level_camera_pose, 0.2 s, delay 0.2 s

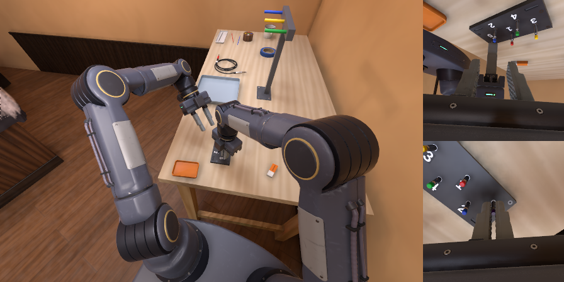R 54 588 392, 0 100 0, 65 0 -76, 5. L -17 507 476, 46 71 -53, 76 0 65, 36. Camera 627, 0 79 62, 100 0 0
R514647348500600500565500424005 L496627369546571447576500565036

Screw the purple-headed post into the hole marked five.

R513648348500600500551500414000 L493626372
